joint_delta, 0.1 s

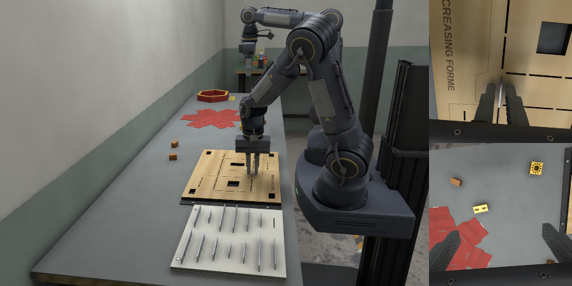R joints -14 1 -19 79 -20 97 -8, 373 -362 276, 0 0 -100, 0 100 0, 110. L joints -20 24 10 123 -29 48 -37, 331 76 16, 0 -1 -100, 100 1 0, 14. Torso joints 457. Base. Camera 281 1065 512, 16 -91 -37, -99 -17 -3

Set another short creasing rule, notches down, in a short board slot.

L508468509496518531477500 B500500500
